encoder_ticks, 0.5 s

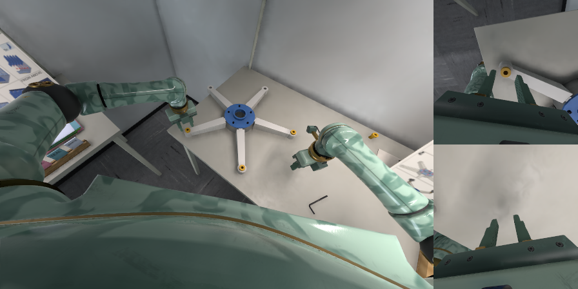R joints 23 47 -39 116 88 -117 59, 361 -269 72, -1 1 -100, 43 -90 -1, 34. L joints 68 42 -89 92 94 -88 -62, 462 222 67, 0 -1 -100, 63 -78 1, 42. Torso joints 380. Base. Camera 114 12 617, 45 9 -89, 19 -98 0
2306,2587,1607,3362,3044,715,2716,34,2817,2523,1041,3099,3121,1048,1344,42,380,0,0,2048

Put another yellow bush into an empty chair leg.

2288,2687,1735,3182,3079,834,2220,34,2818,2523,1041,3101,3122,1046,1346,42,379,0,0,2048
